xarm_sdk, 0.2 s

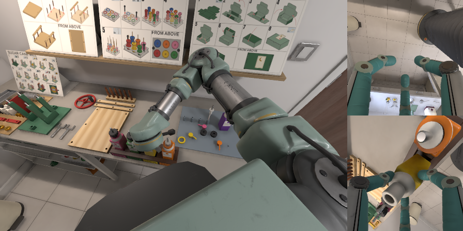R 399 -57 174, 44 -4 -90, -70 60 -37, 53, tips 0 -30 145, 29 18 146, -35 20 146. L 269 426 584, 0 0 -100, 5 -100 0, 40, tips 0 28 146, 24 -14 146, -24 -14 146. Head -25 50. Camera 95 -31 693, 58 -28 -77, -43 -90 0
right.set_servo_cartesian([398.8, -57.2, 173.9, -157.5, 13.5, -125.1])
right.set_gripper_position(319)
right.move_thumb(0.0, -29.6, 145.4)
right.move_index(29.4, 17.9, 145.9)
right.move_middle(-34.8, 19.5, 146.3)
left.set_servo_cartesian([269.1, 425.6, 583.9, -179.8, 0.1, 2.8])
left.set_gripper_position(238)
left.move_thumb(0.0, 28.0, 146.4)
left.move_index(23.9, -14.0, 146.2)
left.move_middle(-24.1, -13.9, 146.2)
head.move(-25.4, 50.0)

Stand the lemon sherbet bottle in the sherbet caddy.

right.set_servo_cartesian([400.9, -59.1, 170.7, -156.9, 13.0, -124.9])
right.set_gripper_position(230)
right.move_thumb(-1.0, -14.9, 139.7)
right.move_index(5.4, 8.7, 136.1)
right.move_middle(-8.0, 5.0, 136.3)
left.set_servo_cartesian([268.9, 425.4, 584.0, -179.8, 0.1, 2.8])
left.move_thumb(0.0, 28.2, 146.4)
left.move_index(24.3, -14.1, 146.3)
left.move_middle(-24.4, -14.2, 146.3)
